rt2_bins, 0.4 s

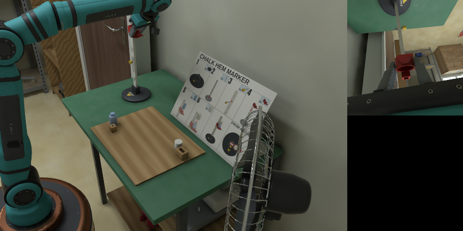R 663 101 1127, -13 64 -76, -98 -21 -1, 38. Camera 75 -1102 1611, 45 69 -56, 84 -54 0

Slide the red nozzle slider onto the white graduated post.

0 128 128 106 128 127 128 255
